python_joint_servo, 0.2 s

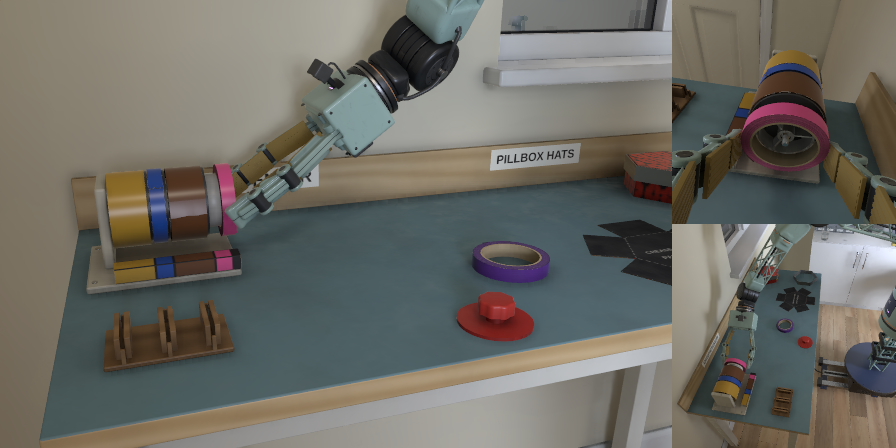R joints -16 69 77 80 53 42, 915 537 80, 0 82 -58, 100 0 0, 101. Torso joints 225. Camera 52 663 350, 90 -28 -34, -30 -95 0
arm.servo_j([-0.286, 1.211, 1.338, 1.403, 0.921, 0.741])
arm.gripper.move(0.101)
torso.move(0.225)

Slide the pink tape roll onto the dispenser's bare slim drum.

arm.servo_j([-0.298, 1.214, 1.329, 1.412, 0.916, 0.747])
arm.gripper.move(0.090)
